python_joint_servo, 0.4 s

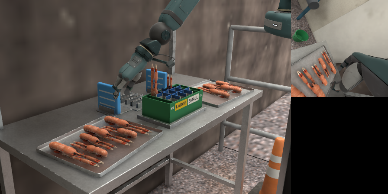R joints -28 69 71 -4 -40, 706 330 196, 39 -24 -89, 52 86 0, 26, tips 15 19 125, 15 75 125, 7 44 74. Torso joints 916. Base. Camera 569 1335 522, 5 -95 -32, -100 -6 0
arm.servo_j([-0.486, 1.207, 1.234, -0.073, -0.702])
arm.gripper.move(0.026)
arm.move_thumb(0.015, 0.019, 0.125)
arm.move_index(0.015, 0.075, 0.125)
arm.move_middle(0.007, 0.044, 0.074)
torso.move(0.916)
base.move(0.000, 0.000, 0.000)

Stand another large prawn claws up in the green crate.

arm.servo_j([-0.508, 1.429, 1.070, -0.131, -0.698])
arm.move_thumb(0.016, 0.019, 0.125)
